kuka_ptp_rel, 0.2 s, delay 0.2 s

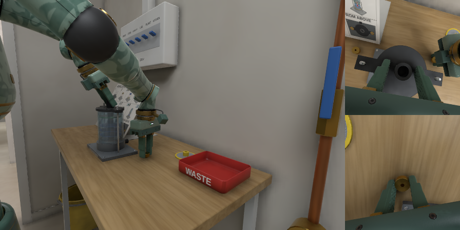R joints 51 17 -75 59 79 -85 -43, 484 -137 18, 0 1 -100, -94 -35 0, 26. L joints 83 11 -112 109 71 -97 -38, 414 3 186, 52 0 -85, 1 -100 0, 46. Torso joints 449. Base. Camera 177 -655 240, 63 77 -14, 78 -63 3

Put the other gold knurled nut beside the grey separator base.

R: GRIP(41.5)
L: PTP_REL {A1 0.06, A2 0.01, A3 0.06, A4 -0.07, A5 0.07, A6 0.06, A7 -0.14}
L: GRIP(6.1)
